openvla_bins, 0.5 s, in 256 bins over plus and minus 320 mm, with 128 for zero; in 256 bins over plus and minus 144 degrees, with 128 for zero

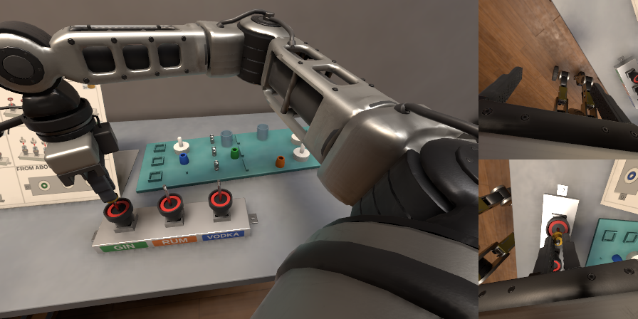R -224 52 356, 0 76 65, -48 -57 66, 14. L -473 74 77, 0 76 65, 68 -48 56, 110. Base. Head -47 41. Camera 1284, 0 -76 -65

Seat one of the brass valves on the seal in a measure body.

128 137 136 128 128 128 56 128 128 128 128 128 128 255 128 128 128 128 128
